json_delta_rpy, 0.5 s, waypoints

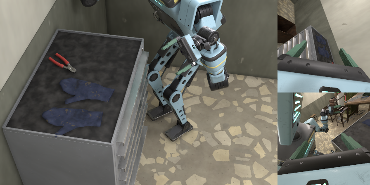R 409 -93 394, -36 89 -29, 93 32 -18, 110. L 417 477 273, 99 6 -14, 15 -67 73, 110. Camera 1243 1471 1382, -39 -59 -71, -83 56 -1

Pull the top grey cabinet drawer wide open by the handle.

{"right": {"position": {"x": -0.2, "y": 0.0, "z": 0.1}}, "left": {"position": {"x": 21.0, "y": -45.3, "z": -129.1}, "rotation": {"roll": -29.9, "pitch": -5.1, "yaw": -9.4}}}
